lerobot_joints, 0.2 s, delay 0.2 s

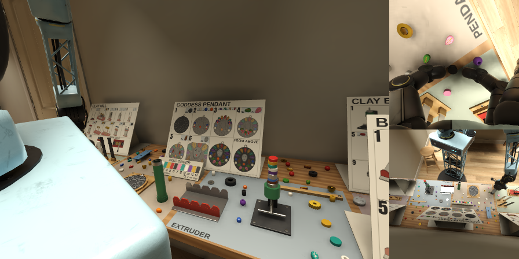R joints -69 56 11 98 -17 27 -74, 199 666 786, -3 1 -100, -96 26 3, 30, tips 0 -28 158, 30 125 157, 0 25 160, -30 124 157. Torso joints 564. Camera 153 -163 1141, 59 77 -26, 78 -62 -8
{"j1.pos": -69.2, "j2.pos": 55.7, "j3.pos": 11.2, "j4.pos": 98.3, "j5.pos": -16.8, "j6.pos": 27.4, "j7.pos": -74.1, "grip.pos": 20, "thumb_x.pos": 0.0, "thumb_y.pos": -28.0, "thumb_z.pos": 158.0, "index_x.pos": 30.3, "index_y.pos": 124.6, "index_z.pos": 156.9, "middle_x.pos": 0.0, "middle_y.pos": 25.5, "middle_z.pos": 160.3, "ring_x.pos": -30.3, "ring_y.pos": 124.2, "ring_z.pos": 157.0, "t1.pos": 563.9}

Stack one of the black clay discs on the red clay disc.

{"j1.pos": -69.2, "j2.pos": 55.6, "j3.pos": 11.2, "j4.pos": 98.3, "j5.pos": -16.8, "j6.pos": 27.3, "j7.pos": -74.1, "grip.pos": 12, "thumb_x.pos": 0.0, "thumb_y.pos": -23.0, "thumb_z.pos": 158.1, "index_x.pos": 30.3, "index_y.pos": 124.6, "index_z.pos": 156.8, "middle_x.pos": 0.0, "middle_y.pos": 18.7, "middle_z.pos": 160.2, "ring_x.pos": -30.3, "ring_y.pos": 124.2, "ring_z.pos": 157.0, "t1.pos": 563.9}
